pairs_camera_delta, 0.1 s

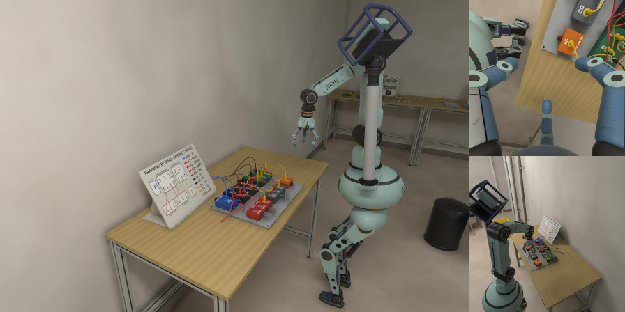R 379 -70 1595, 0 92 39, -76 -25 60, 89, tips 0 -52 147, 45 26 147, -45 26 147. Base. Camera 1661, 0 -92 -39

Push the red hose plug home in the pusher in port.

position x=+4 y=-1 z=+3 rotation rx=+0.3 ry=+0.1 rz=-0.3 grip=+1 thumb thumb_x=+0 thumb_y=+0 thumb_z=+0 index index_x=+0 index_y=+0 index_z=+0 middle middle_x=+0 middle_y=+0 middle_z=+0 | base forward=+0 left=+0 turn_left=+0.0
